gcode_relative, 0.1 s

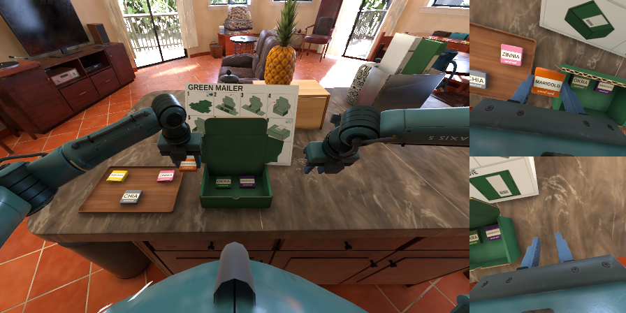R 463 -235 128, 34 0 -94, 1 -100 0, 30. L 505 148 109, 18 0 -98, 1 -100 0, 54. Base. Head 0 43. Camera 112 0 509, 73 0 -68, 0 -100 0

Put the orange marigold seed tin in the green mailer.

T2 G91 G1 X-3.7 Y-27.0 Z-0.2 A0.1 B0.2 C-0.2 S51.4
